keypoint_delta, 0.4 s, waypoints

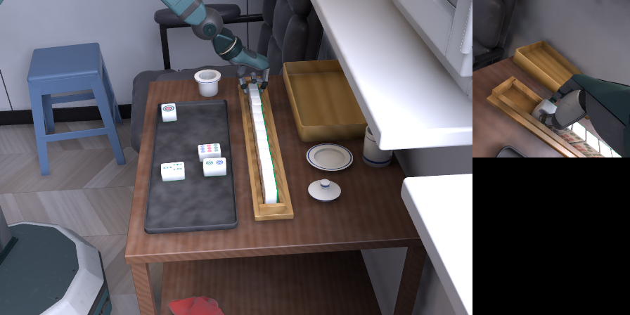R 27 720 1293, -1 99 11, 100 0 7, 12, tips 15 28 124, 15 64 126, 7 44 66. Camera 779, -2 59 81, 100 3 0

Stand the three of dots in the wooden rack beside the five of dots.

R501502499495500499504500500t500496500i500503500m500500500
